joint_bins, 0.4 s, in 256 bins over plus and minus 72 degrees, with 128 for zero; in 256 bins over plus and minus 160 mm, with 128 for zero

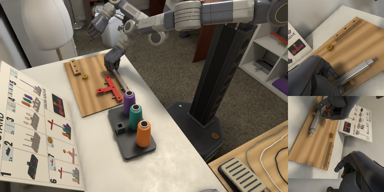R joints 21 26 44 92 35 -91 -126, 468 -496 112, 56 -44 -71, 62 79 0, 24, tips 15 20 124, 15 74 125, 7 44 74, -10 40 66, -21 39 59. L joints -44 79 -122 33 69 -54 87, 468 -280 30, 0 0 -100, -98 19 0, 8, tips 15 -31 125, 15 -65 125, 6 -44 74, -10 -40 66, -21 -39 60. Torso joints 608. Base. Camera 843 442 663, -44 -53 -72, -79 61 3

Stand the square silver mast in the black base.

128 128 128 128 128 128 128 65 128 128 128 128 128 128 128 128 128 128 128 128 128 128 128 128 128 128 128 128 128 128 0 128 125 128 129 133 128 128 128 128 128 128 128 128 128 128 128 128 128 128
